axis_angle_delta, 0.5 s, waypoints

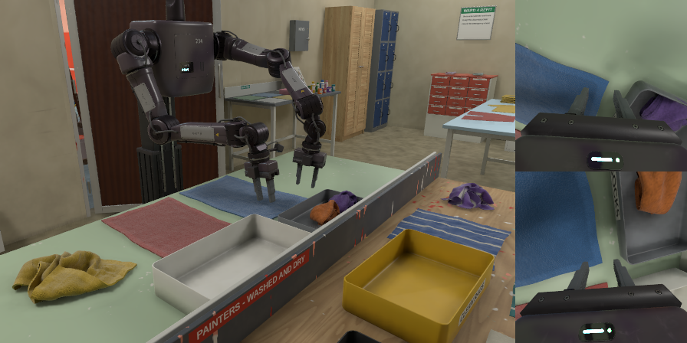R 579 -114 85, 18 3 -98, 98 -12 18, 46. L 583 121 70, -10 -6 -99, 95 28 -11, 46. Base. Camera 1298 -1048 562, -60 74 -31, 78 63 0

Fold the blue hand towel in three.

right position: 0.1 -0.4 -4.2; rotation: -0.12 0.91 0.41 16.1
left position: -0.4 -1.1 -2.8; rotation: 0.12 -0.13 -0.98 16.8
base: 0.0 0.0 0.0
